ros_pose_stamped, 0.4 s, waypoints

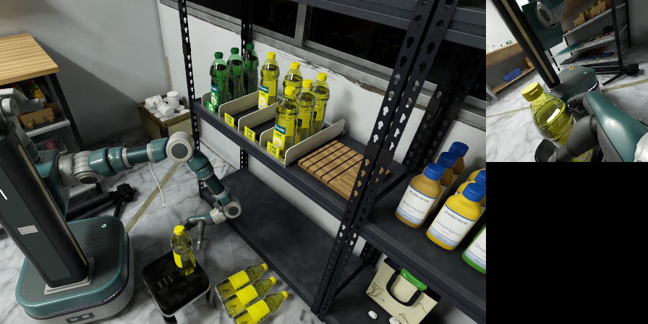R -145 -465 359, -63 61 -48, 70 72 0, 96, tips 15 -12 123, 21 106 124, 4 106 125, -13 107 122, -28 105 102. Base. Camera -889 -469 1360, 74 -22 -64, -27 -96 1
pose: {position: {x: -0.1454, y: -0.4646, z: 0.3594}, orientation: {x: -0.324, y: -0.798, z: -0.190, w: 0.471}}
gripper: {position: 0.0960}
thumb: {thumb_x: 0.0148, thumb_y: -0.0124, thumb_z: 0.1229}
index: {index_x: 0.0210, index_y: 0.1057, index_z: 0.1241}
middle: {middle_x: 0.0040, middle_y: 0.1065, middle_z: 0.1251}
ring: {ring_x: -0.0129, ring_y: 0.1071, ring_z: 0.1220}
little: {little_x: -0.0281, little_y: 0.1046, little_z: 0.1021}
base: {forward: 0.0000, left: 0.0000, turn_left: 0.000}

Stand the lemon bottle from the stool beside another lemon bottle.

pose: {position: {x: -0.1472, y: -0.4644, z: 0.3593}, orientation: {x: -0.351, y: -0.795, z: -0.201, w: 0.452}}
thumb: {thumb_x: 0.0150, thumb_y: -0.0126, thumb_z: 0.1226}
index: {index_x: 0.0210, index_y: 0.1056, index_z: 0.1238}
middle: {middle_x: 0.0041, middle_y: 0.1062, middle_z: 0.1248}
little: {little_x: -0.0284, little_y: 0.1049, little_z: 0.1018}
base: {forward: 0.0000, left: -0.0001, turn_left: 0.000}
